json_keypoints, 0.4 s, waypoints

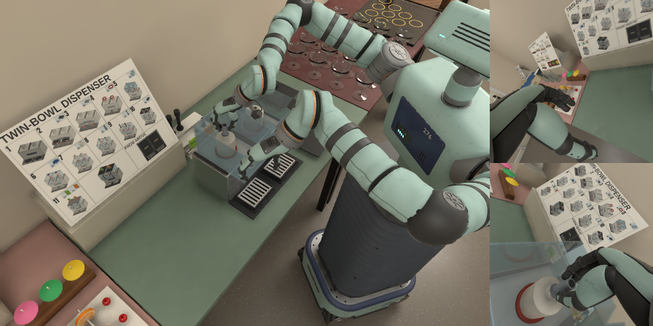R 567 -237 1062, 3 1 -100, 91 -40 2, 17, tips 12 24 104, 20 53 105, 5 54 105. L 542 19 1162, 1 0 -100, -100 -4 -1, 65, tips 13 0 105, 20 -78 106, 6 -78 105. Base. Camera 718 477 1807, -18 -60 -78, -96 28 1
{"right": {"points": [563.5, -238.6, 1181.7, 549.9, -229.9, 1061.4, 583.4, -244.7, 1062.1], "thumb": [12.2, 24.3, 104.4], "index": [20.2, 53.3, 105.3], "middle": [5.2, 53.5, 105.1]}, "left": {"points": [541.0, 18.9, 1282.2, 499.3, 17.0, 1161.9, 584.3, 20.2, 1162.5], "thumb": [13.0, -0.5, 104.7], "index": [20.5, -78.2, 105.7], "middle": [5.7, -78.1, 105.5]}, "base": [0.0, 0.0, 0.000]}

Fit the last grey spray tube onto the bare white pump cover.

{"right": {"points": [563.7, -239.0, 1183.0, 547.3, -229.1, 1062.6, 586.6, -246.5, 1063.4], "thumb": [12.3, 21.1, 104.4], "index": [20.2, 57.3, 105.3], "middle": [5.2, 56.6, 105.1]}, "left": {"points": [541.0, 18.8, 1282.1, 499.4, 17.0, 1161.8, 584.4, 20.2, 1162.4], "thumb": [13.0, -0.3, 104.6], "index": [20.4, -77.8, 105.6], "middle": [5.7, -78.3, 105.5]}, "base": [-0.1, -0.2, 0.000]}
